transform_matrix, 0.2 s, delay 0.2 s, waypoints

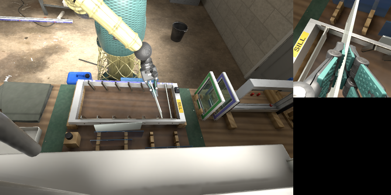R 640 241 991, 46 38 -81, 23 -93 -30, 5. Base. Camera 1126 93 1648, -56 13 -82, 2 99 15
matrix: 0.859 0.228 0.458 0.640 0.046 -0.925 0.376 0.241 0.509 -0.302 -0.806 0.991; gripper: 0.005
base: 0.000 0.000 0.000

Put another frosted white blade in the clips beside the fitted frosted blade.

matrix: 0.862 0.058 0.503 0.609 -0.124 -0.939 0.321 0.235 0.491 -0.339 -0.802 0.973; gripper: 0.000
